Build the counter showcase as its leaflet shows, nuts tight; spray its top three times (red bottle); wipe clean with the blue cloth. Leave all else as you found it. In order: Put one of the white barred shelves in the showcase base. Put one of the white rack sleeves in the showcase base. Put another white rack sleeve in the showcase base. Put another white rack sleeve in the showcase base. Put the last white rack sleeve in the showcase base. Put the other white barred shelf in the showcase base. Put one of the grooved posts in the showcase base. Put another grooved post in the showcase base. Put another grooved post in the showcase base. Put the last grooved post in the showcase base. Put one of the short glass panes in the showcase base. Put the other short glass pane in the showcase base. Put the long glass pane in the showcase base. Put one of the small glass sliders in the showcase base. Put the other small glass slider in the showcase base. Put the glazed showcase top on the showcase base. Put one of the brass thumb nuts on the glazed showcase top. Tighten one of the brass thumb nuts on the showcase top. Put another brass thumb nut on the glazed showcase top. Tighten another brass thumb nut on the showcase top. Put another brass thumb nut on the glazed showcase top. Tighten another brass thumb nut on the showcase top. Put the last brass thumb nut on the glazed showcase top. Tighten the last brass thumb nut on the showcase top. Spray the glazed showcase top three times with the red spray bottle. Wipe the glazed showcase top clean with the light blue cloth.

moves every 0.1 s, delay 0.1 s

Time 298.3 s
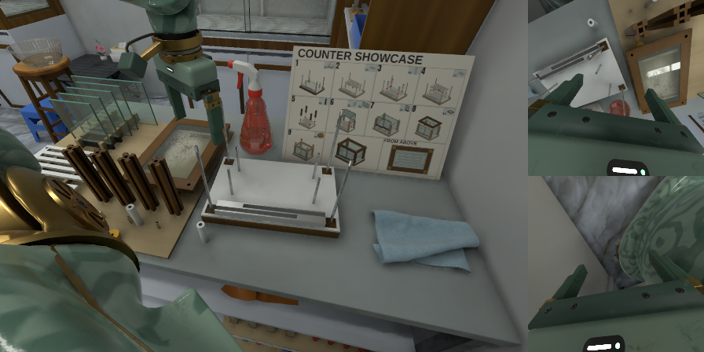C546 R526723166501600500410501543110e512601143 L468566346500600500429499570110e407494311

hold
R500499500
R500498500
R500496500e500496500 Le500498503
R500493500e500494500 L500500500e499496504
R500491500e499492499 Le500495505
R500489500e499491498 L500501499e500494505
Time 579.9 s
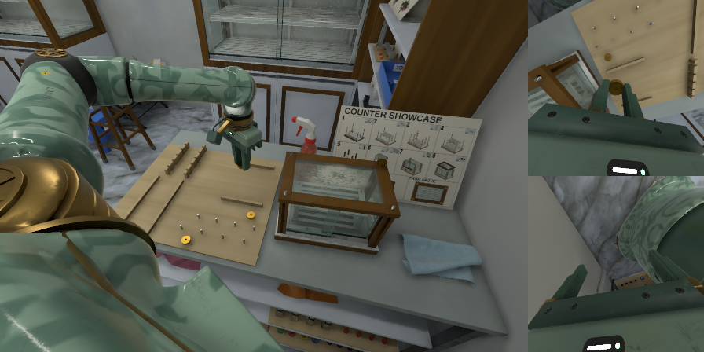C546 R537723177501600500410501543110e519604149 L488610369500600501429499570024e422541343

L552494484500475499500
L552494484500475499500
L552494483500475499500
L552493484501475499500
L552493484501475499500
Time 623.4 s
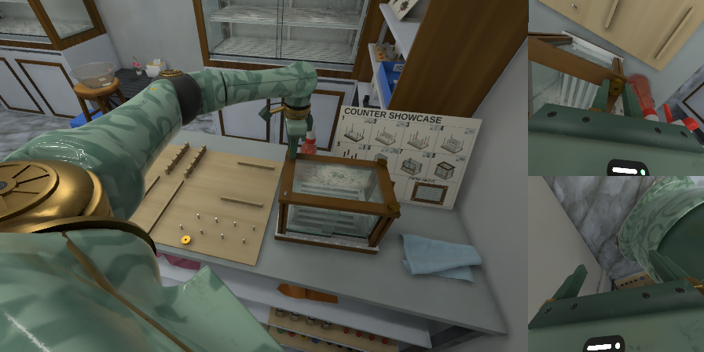C546 R537723177501600500410501543110e518604149 L521615387500600500510500600024e459552350

L498500500499554500500
L498500501499555500500e501502500
L498500501500555500500
L498500501500555500500
L499500501500555500500
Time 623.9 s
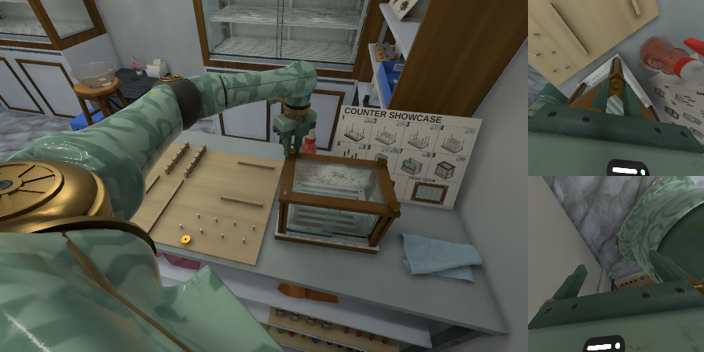C546 R537723177501600500410501543110e518604148 L520615387500600499591500541024e459554350

L499500502500555500500
L500500502500555500500
L500500502500555499500
L500500501500555499500
L501500501499555499500
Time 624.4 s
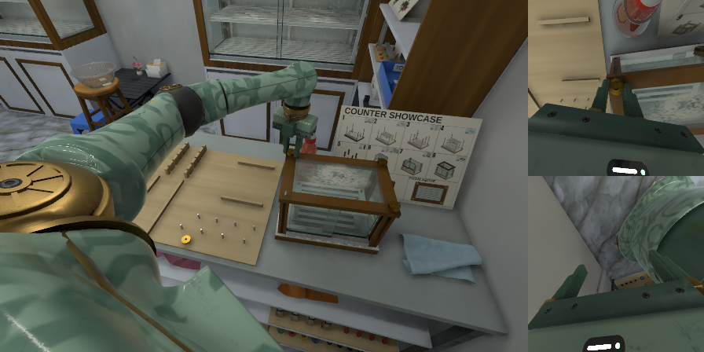C546 R537723178501600500410501543110e518604149 L520615387500600500580500440024e459558349

L501500501499551499500e502500500
L501500501500531499500
L501500500500510499500
hold
L502500500500500500500
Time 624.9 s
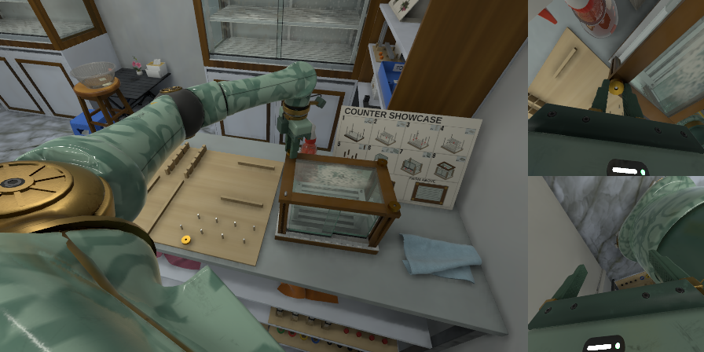C546 R537723177501600500410501543110e519604149 L520615387500600500533500406024e459559349

hold
hold
L502500500500500500512
hold
L501500500500495500500
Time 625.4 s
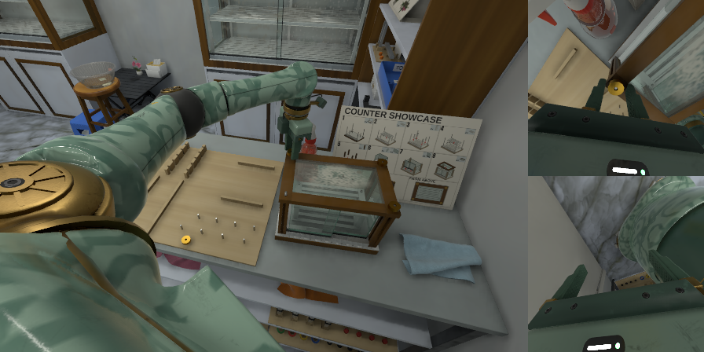C546 R537723177501600500410501543110e519604149 L520615388500600500532500405036e460559348

L499500500500476500500
L499500499500456500500
L500500499501447500500
L500499500501445500500
L500499500500445500500
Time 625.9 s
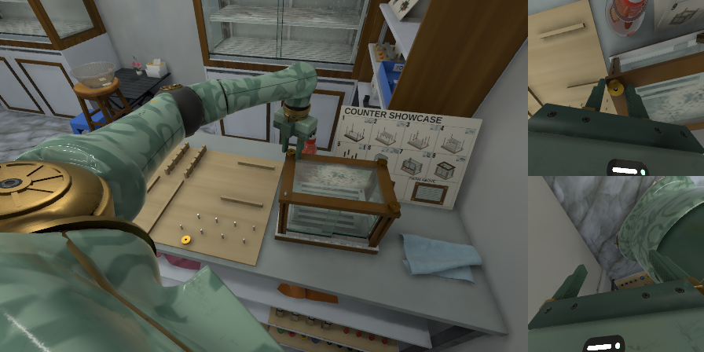C546 R537723177501600500410501543110e519604148 L520615387500600500590500455036e459557349

L500500500500445500500
L500500500500445501500
L500499500500445501500
L500499500501445500500
L499499500501445500500e499492502
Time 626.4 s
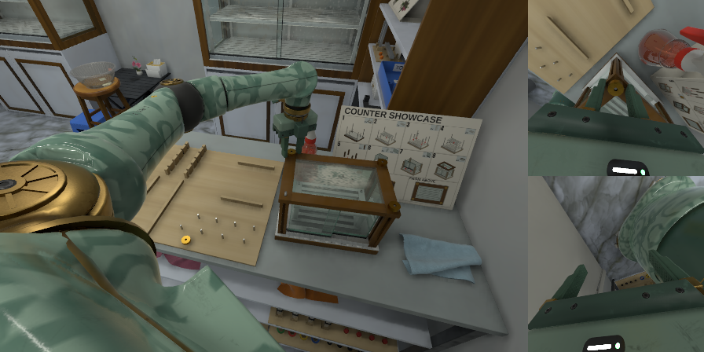C546 R537723177501600500410501543110e518604148 L520615387500600500583500556036e459555349

L499499500500445500500
L500500500500445500500
L500500500500445501500
L500500500500445501500
L500499500500445500500
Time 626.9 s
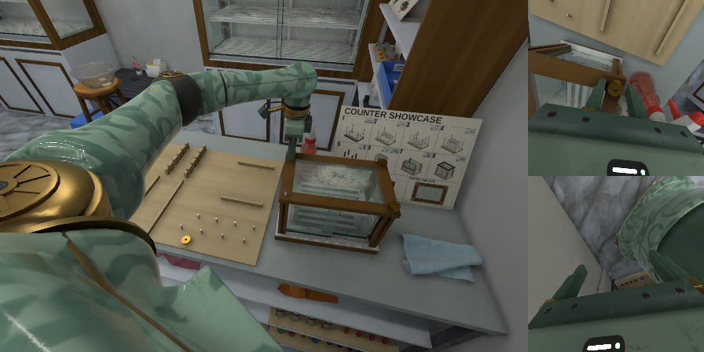C546 R537723177501600500410501543110e519604149 L520615388500600499502501600036e459552350

L500499499501445500500
L499499499501445500500e500491502
L500499500500445500500
L500499500500445500500
L500500500500446500500
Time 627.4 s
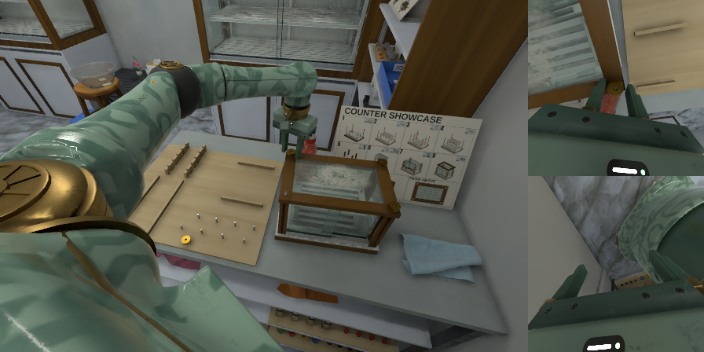C546 R537723177501600500410501543110e519604149 L520615387500600500414500550036e459549350

L500500500500446500500
L500499500500445500500
L500499500501445500500
L499499500501445500500e501490501
L500499500500445500500
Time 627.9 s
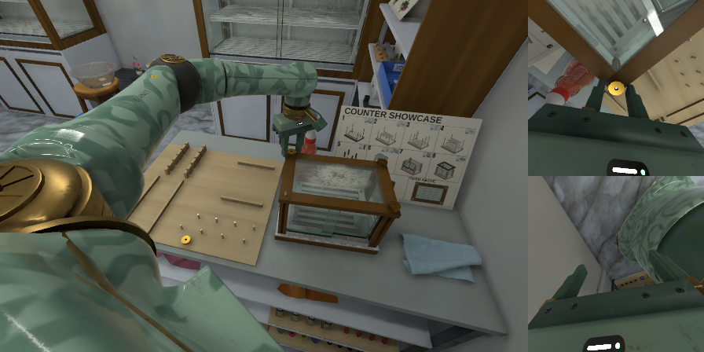C546 R537723177501600500410501543110e519604148 L520615387500600500419500441036e460545350

L500499500500449500480
L500500500500469500500
L500500501501490500500
hold
L501500501500504500500
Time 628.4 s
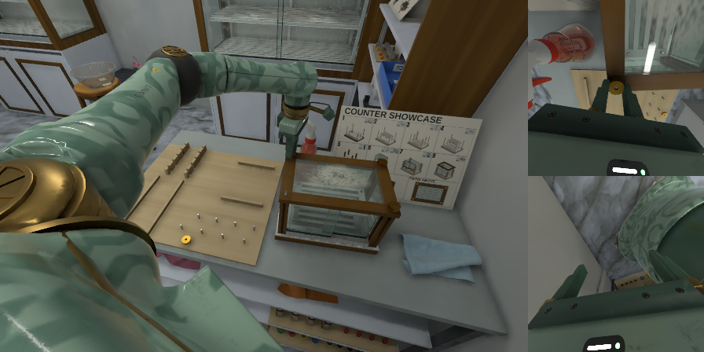C546 R537723177501600500410501543110e519604149 L520615387500600499457499410024e461543351

L501500500500524499500
L501500500500545499500
L501500500500554500500
L500500500500555500500
L500500499499555500500
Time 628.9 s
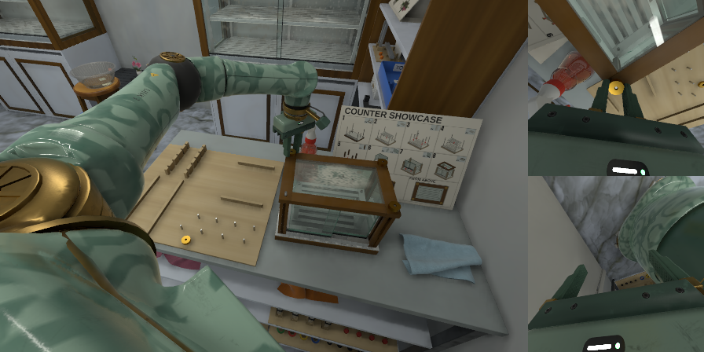C546 R537723177501600500410501543110e519604148 L520615388500600500406500466024e460546350

L500500499499555500500
L500500499499555500500e499504499
L500500499499555500500
L499500499499555500500
L499500499499555500500
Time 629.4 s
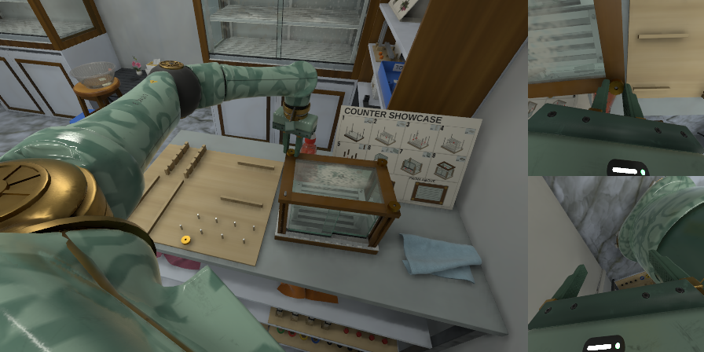C546 R537723177501600500410501543110e518604148 L520615388500600500418500557024e459549350

L499500499499555500500
L499500499499555500500
L498500499499555500500e500502500
L498500500499555500500
L498500500499555500500
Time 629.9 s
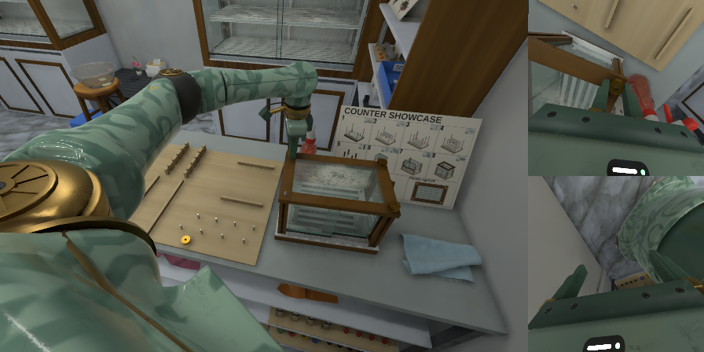C546 R537723177501600500410501543110e518604149 L521615387500600500520500598024e459552350

L498501500499555500500
L498501500499555500500
L499501501499555500500
L499501501500555500500
L499501501500554500500
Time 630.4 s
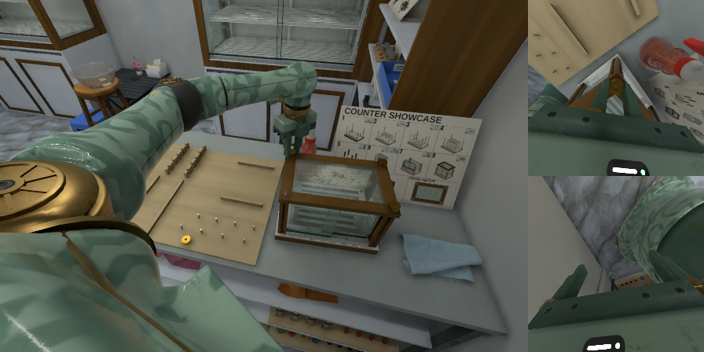C546 R537723178501600500410501543110e519604149 L521615387500600499591500541024e459555350

L499501501500555500500
L499501501499555500500e500502499
L500501501499555500500
L500501501499555499500
L501501501499555499500
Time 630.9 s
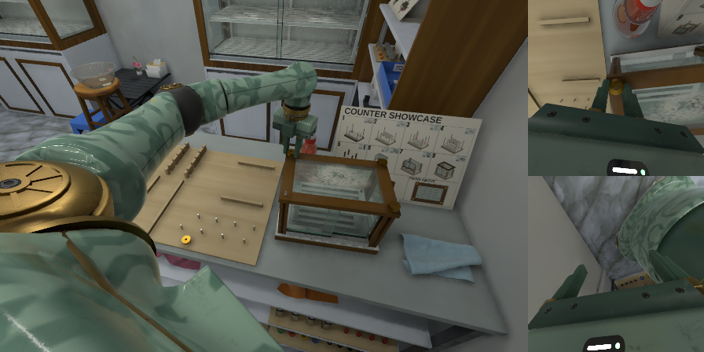C546 R537723178501600500410501543110e519604149 L520615388500600499574500432024e459558349

L501501500500551499500
L501501500500531499500
L501501500500511500500
hold
hold
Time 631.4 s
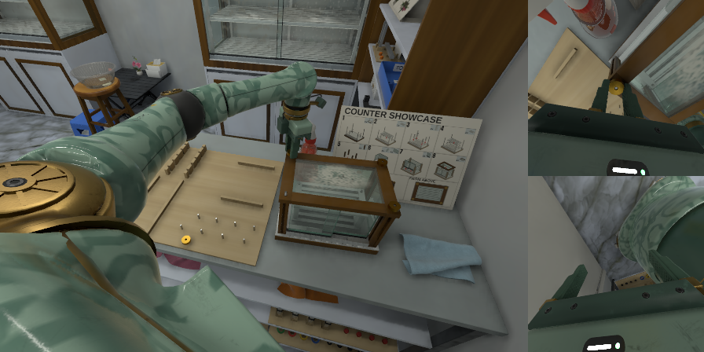C546 R537723177501600500410501543110e519604149 L520615388500600500532500405024e460560348

L501501500500499500512
hold
hold
hold
L500499499500496500500
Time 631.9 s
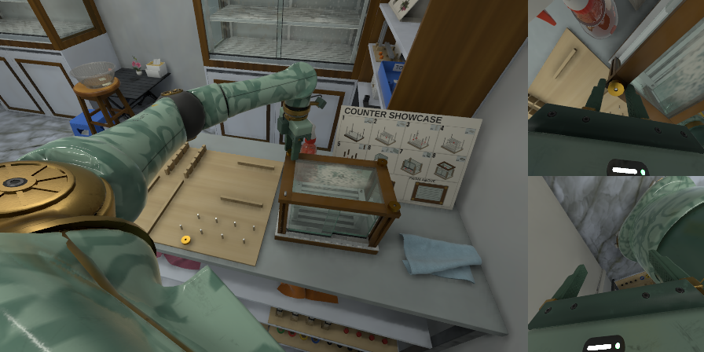C546 R537723177501600500410501543110e518604148 L520615387500600500533500406036e460560348

L500499499500476500500
L500499500500455500500
L500499501500447500500
L500500500501446500500e499492502
L500500500501445500500
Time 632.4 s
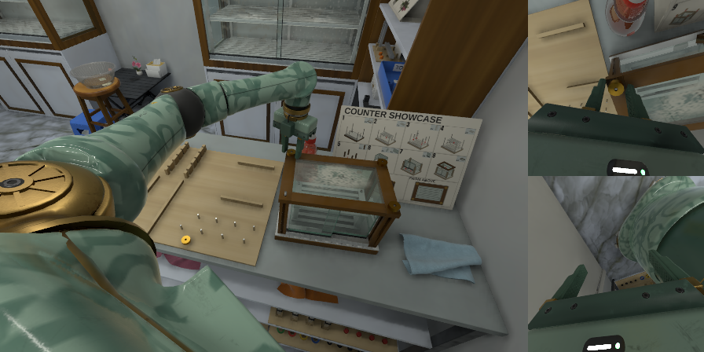C546 R537723177501600500410501543110e519604148 L520615388500600499584500446036e460559348

L500499500500445500500
L499499500500445501500
L500499500500445501500
L500500500501445500500
L500500500501445500500
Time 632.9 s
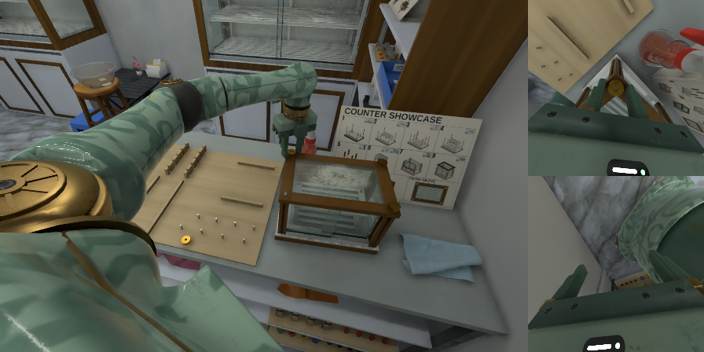C546 R537723177501600500410501543110e519604149 L520615388500600500583500556036e459555349

L500499500500445500500
L500499500500445500500e500492501
L500499499500445500500
L499499500500445500500
L499500500500445501500
